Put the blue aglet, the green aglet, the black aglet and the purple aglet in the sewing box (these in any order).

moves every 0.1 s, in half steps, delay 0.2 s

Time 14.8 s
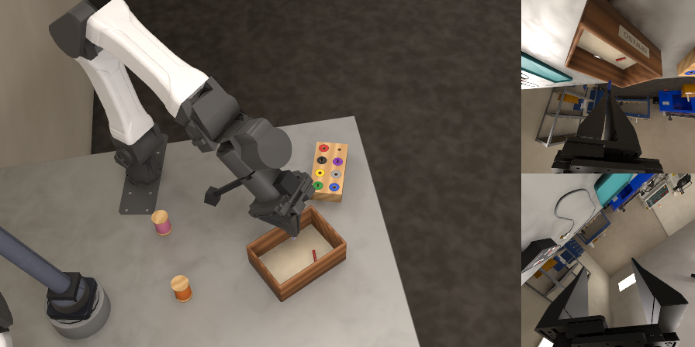C552 R463716289597516519488463592075 L492726393556575465552501585004

hold
L496512500
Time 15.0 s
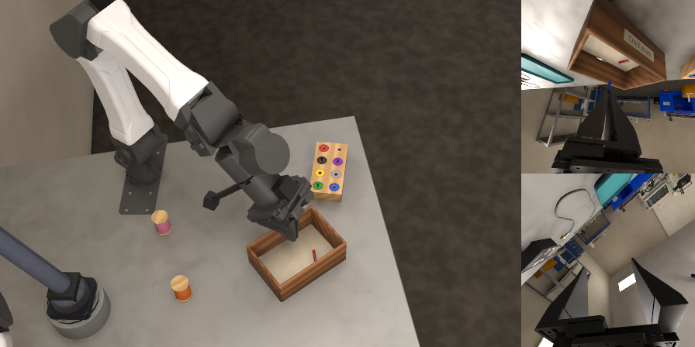C552 R463716289597516520488463592075 L492726392556575465552501585004

hold
L498512501
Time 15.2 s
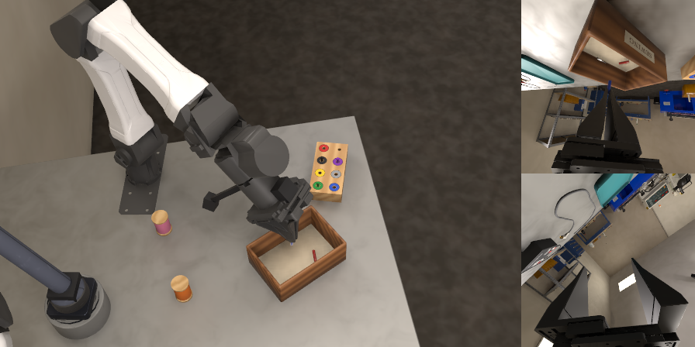C552 R463716289597516519488463592075 L492727392556576466552500585004

L501518497504500505500
L503532497506500510500
